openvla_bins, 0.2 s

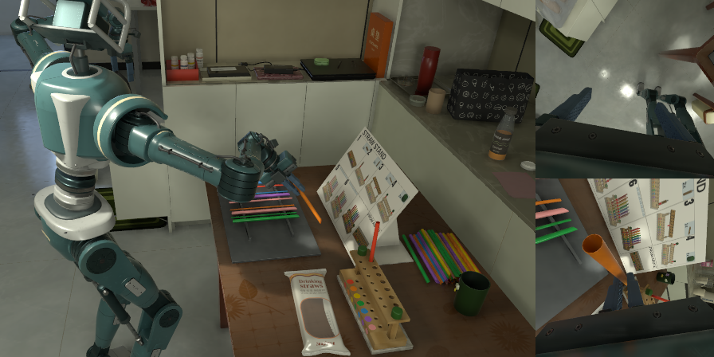R 92 32 1496, 67 61 43, 74 -58 -34, 10. L -547 -396 1891, -4 85 52, 66 41 -63, 110. Base. Camera 1766, 4 -85 -52

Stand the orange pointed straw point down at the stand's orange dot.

155 143 90 170 163 159 18 128 128 128 128 128 128 255 128 128 128
